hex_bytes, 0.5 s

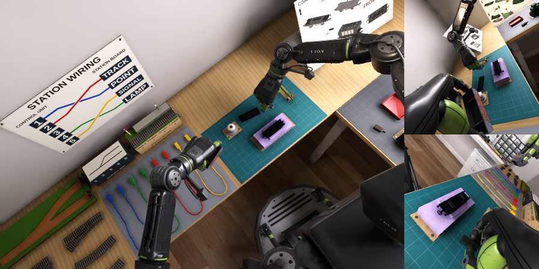R 91 1025 467, -3 100 -4, -60 -5 -80, 3, tips 18 33 107, 19 57 108, 6 44 64, -10 41 57, -22 41 52. L -112 884 240, 13 98 15, -59 20 -78, 58, tips 15 4 124, 15 -93 127, 7 -45 63, -10 -43 56, -22 -42 51. Base. Camera 1825, -15 93 33, 99 16 0

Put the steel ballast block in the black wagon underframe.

8E891275580F8423B4FFF8008008008008008008008008007F48187F87FE8087F48008008008008008008D7800800800800800800800800800800800800800800800800800800
